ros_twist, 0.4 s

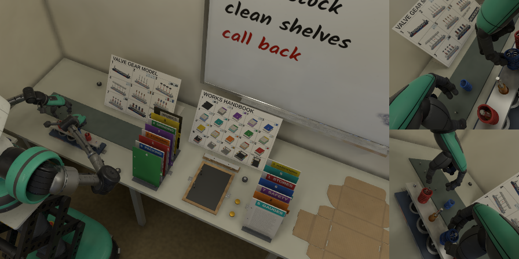R 430 43 109, 0 1 -100, 85 52 1, 21, tips 15 27 124, 24 63 125, 7 63 126, -10 42 58, -21 41 53. L 485 182 101, 0 0 -100, -88 47 0, 47, tips 15 -15 125, 23 -78 126, 6 -77 125, -10 -41 66, -21 -39 60. Base. Camera -273 -937 1576, 54 25 -80, 46 -89 3

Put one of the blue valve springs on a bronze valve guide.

right_twist: {linear: {x: 0.001, y: -0.001, z: -0.016}, angular: {x: 0.00, y: 0.00, z: 0.00}}
right_gripper: {position: 0.006}
right_thumb: {thumb_x: 0.002, thumb_y: 0.001, thumb_z: 0.001}
right_index: {index_x: -0.001, index_y: 0.003, index_z: 0.002}
right_middle: {middle_x: 0.000, middle_y: 0.000, middle_z: 0.000}
right_ring: {ring_x: 0.000, ring_y: 0.000, ring_z: 0.000}
right_little: {little_x: 0.000, little_y: 0.000, little_z: 0.000}
left_twist: {linear: {x: 0.000, y: 0.000, z: 0.000}, angular: {x: 0.00, y: 0.00, z: 0.00}}
left_gripper: {position: 0.048}
left_thumb: {thumb_x: 0.000, thumb_y: 0.000, thumb_z: 0.000}
left_index: {index_x: 0.000, index_y: 0.000, index_z: 0.000}
left_middle: {middle_x: 0.000, middle_y: 0.000, middle_z: 0.000}
left_ring: {ring_x: 0.000, ring_y: 0.000, ring_z: 0.000}
left_little: {little_x: 0.000, little_y: 0.000, little_z: 0.000}
cmd_vel: {linear: {x: 0.000, y: 0.000}, angular: {z: 0.000}}
